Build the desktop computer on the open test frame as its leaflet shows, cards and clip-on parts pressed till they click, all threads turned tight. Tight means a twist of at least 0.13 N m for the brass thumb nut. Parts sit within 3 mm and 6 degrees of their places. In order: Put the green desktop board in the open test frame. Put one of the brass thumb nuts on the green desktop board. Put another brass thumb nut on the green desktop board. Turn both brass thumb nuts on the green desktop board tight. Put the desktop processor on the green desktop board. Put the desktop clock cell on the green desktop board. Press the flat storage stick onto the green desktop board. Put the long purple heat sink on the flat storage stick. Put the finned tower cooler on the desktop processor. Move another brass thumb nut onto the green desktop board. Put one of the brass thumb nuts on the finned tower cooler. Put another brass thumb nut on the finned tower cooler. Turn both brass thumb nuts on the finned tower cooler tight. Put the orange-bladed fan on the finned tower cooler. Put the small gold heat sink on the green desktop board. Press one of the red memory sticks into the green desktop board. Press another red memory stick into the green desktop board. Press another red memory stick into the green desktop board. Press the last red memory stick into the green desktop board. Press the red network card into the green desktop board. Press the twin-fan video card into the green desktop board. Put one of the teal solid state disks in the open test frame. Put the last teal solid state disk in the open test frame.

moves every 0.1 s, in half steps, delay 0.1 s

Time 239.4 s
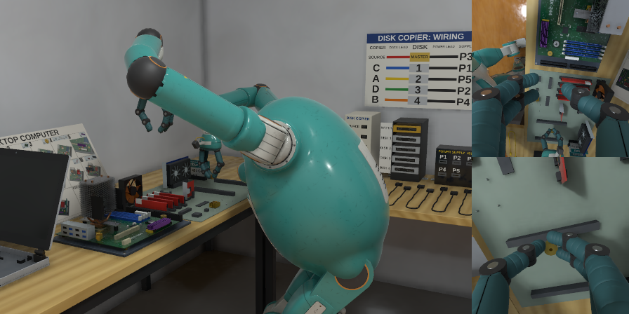C512 R480614712501600500423501564007t500485645i512504645m488514647e526549772 L448559624504600504411502546027t500522645i512478647m488478647e454520549

R494528449498508501500e429616488 L535542566499568498500
R494532455498508501500e437662479 L526556558500568500500
R496536472498508501500e462640474 L516570549502564499500
R500536487t500504499e488584481 L509578541501562497500
R500522496t500503499e500530494 L506582538501560497500
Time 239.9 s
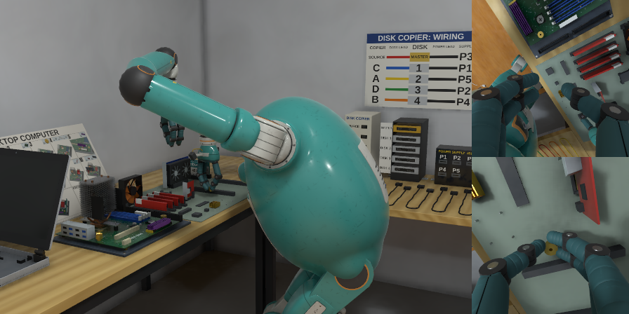C512 R479624701501600499428502569007t500485645i512504645m488514647e510583767 L456575641507600500460503592027t500522645i512478647m488478647e445528568

L503584537501560497500
R500502500 L503584537501560497500
L503584535501560497500
L503584537503560497500
L503584537503558497500
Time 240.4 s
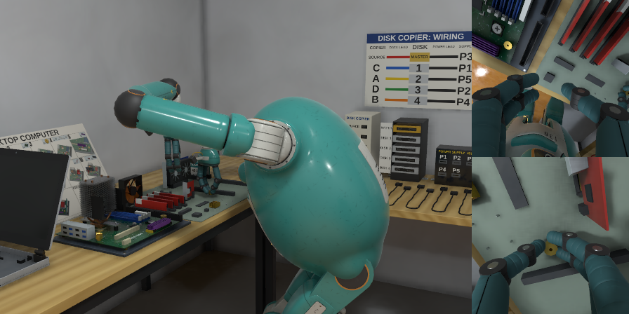C512 R479625701501600499428501569007t500485645i512504645m488514647e510584767 L457596650508600497510502599027t500522645i512478647m488478647e440540577

L504578533503556497500
L502568529503548497500e497540531
L503542518501530497500
hold
hold
